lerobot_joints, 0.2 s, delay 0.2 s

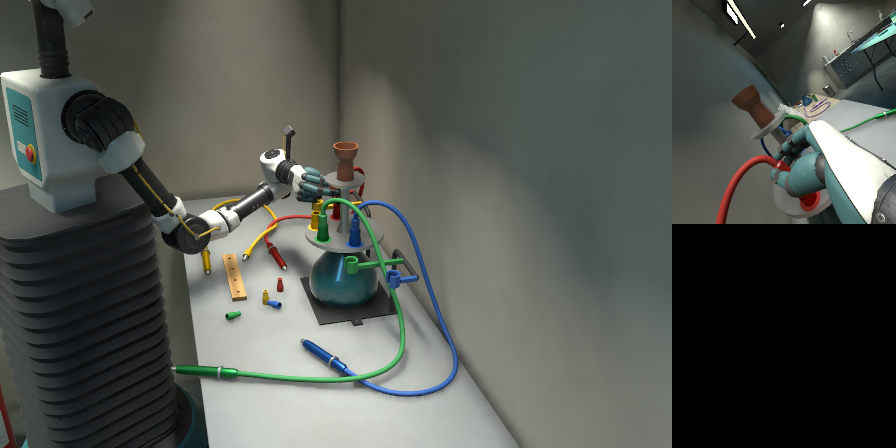R joints 23 10 84 -81 -96 152, 461 -470 272, 48 -86 -16, -85 -51 17, 11, tips 17 33 125, 23 58 127, 4 59 126, -10 43 56, -22 42 51. Torso joints 330. Base. Camera -619 -1548 922, 63 63 -44, 71 -70 1
{"j1.pos": 23.2, "j2.pos": 9.6, "j3.pos": 83.9, "j4.pos": -81.1, "j5.pos": -96.0, "j6.pos": 152.4, "grip.pos": 11, "thumb_x.pos": 17.4, "thumb_y.pos": 32.8, "thumb_z.pos": 124.6, "index_x.pos": 23.2, "index_y.pos": 58.3, "index_z.pos": 126.6, "middle_x.pos": 4.3, "middle_y.pos": 59.2, "middle_z.pos": 125.9, "ring_x.pos": -10.4, "ring_y.pos": 42.8, "ring_z.pos": 55.8, "little_x.pos": -21.9, "little_y.pos": 41.9, "little_z.pos": 50.7, "t1.pos": 330.1, "forward.pos": 0.0, "left.pos": 0.0, "turn_left.pos": 0.0}

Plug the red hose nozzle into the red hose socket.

{"j1.pos": 22.8, "j2.pos": 9.8, "j3.pos": 82.4, "j4.pos": -81.4, "j5.pos": -95.6, "j6.pos": 153.0, "grip.pos": 0, "thumb_x.pos": 18.8, "thumb_y.pos": 62.0, "thumb_z.pos": 112.5, "index_x.pos": 20.4, "index_y.pos": 41.4, "index_z.pos": 120.0, "middle_x.pos": 4.9, "middle_y.pos": 44.5, "middle_z.pos": 118.8, "ring_x.pos": -10.6, "ring_y.pos": 43.1, "ring_z.pos": 55.6, "little_x.pos": -21.3, "little_y.pos": 41.6, "little_z.pos": 51.1, "t1.pos": 330.2, "forward.pos": 0.0, "left.pos": 0.0, "turn_left.pos": 0.0}
